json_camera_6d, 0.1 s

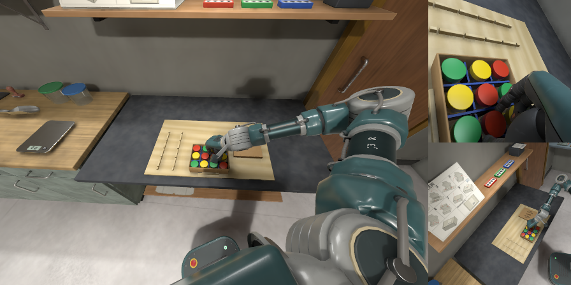R -1 61 656, 0 62 79, -72 -55 43, 21, tips 15 20 124, 15 68 126, 7 44 69, -10 41 61, -22 40 55. Base. Head -21 52. Camera 610, 0 -61 -79
{"arm": {"position": [-0.001, 0.061, 0.656], "rotation": [-0.695, 0.566, -0.443, -0.719, -0.547, 0.430], "gripper": 0.021, "thumb": [0.015, 0.020, 0.124], "index": [0.015, 0.068, 0.126], "middle": [0.007, 0.044, 0.069], "ring": [-0.010, 0.041, 0.061], "little": [-0.022, 0.040, 0.055]}, "base": [0.000, 0.000, 0.000], "head": [-0.367, 0.906]}

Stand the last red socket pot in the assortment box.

{"arm": {"position": [-0.001, 0.060, 0.656], "rotation": [-0.696, 0.566, -0.443, -0.718, -0.547, 0.430], "gripper": 0.023, "thumb": [0.015, 0.018, 0.124], "index": [0.015, 0.071, 0.126], "middle": [0.007, 0.044, 0.069], "ring": [-0.010, 0.041, 0.061], "little": [-0.022, 0.040, 0.055]}, "base": [0.000, 0.000, 0.000], "head": [-0.367, 0.906]}
